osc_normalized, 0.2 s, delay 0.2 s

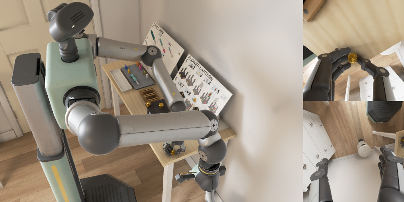R 413 -531 354, 0 0 -100, 0 100 0, 126, tips 0 -75 145, 23 74 147, 0 74 147, -23 74 147. L 467 -94 17, -3 0 -100, 85 -52 -3, 20, tips 0 17 143, 23 -15 144, 0 -21 146, -23 -13 145. Base. Camera 135 -968 1209, 18 72 -67, 97 -24 0

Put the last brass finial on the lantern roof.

[0.000, 0.000, 0.000, 0.000, 0.000, 0.000, -1.00, 0.000, 0.000, 0.000, 0.000, 0.000, 0.000, 0.000, 0.000, 0.000, 0.000, 0.000, 0.000, 0.005, 0.015, 0.165, 0.001, 0.001, 0.090, 0.92, 0.000, -0.006, -0.003, 0.000, 0.009, 0.000, 0.000, 0.013, -0.001, 0.000, 0.009, 0.000, 0.000, 0.000, 0.000]
